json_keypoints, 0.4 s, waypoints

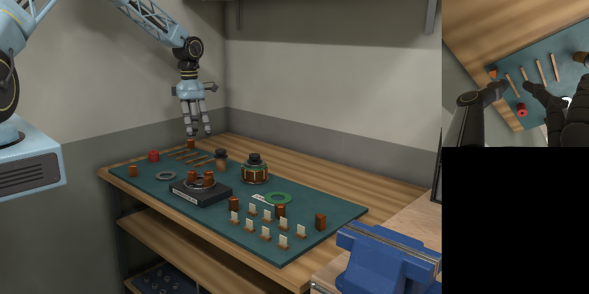R 753 320 107, -3 -5 -100, -41 -91 6, 28, tips 0 -26 176, 30 125 157, 0 25 179, -30 125 157. Camera -25 -826 497, 59 74 -32, 78 -63 -3
{"arm": {"points": [756.5, 325.5, 226.6, 762.7, 341.5, 105.4, 743.1, 297.7, 108.2], "thumb": [0.0, -26.4, 176.0], "index": [30.3, 124.8, 156.9], "middle": [0.0, 25.0, 178.6], "ring": [-30.3, 124.8, 157.0]}}

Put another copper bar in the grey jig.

{"arm": {"points": [782.0, 377.1, 202.3, 789.7, 394.1, 81.2, 769.2, 349.7, 83.6], "thumb": [0.0, -26.9, 175.9], "index": [30.3, 125.0, 156.8], "middle": [0.0, 24.9, 178.5], "ring": [-30.3, 125.0, 156.8]}}
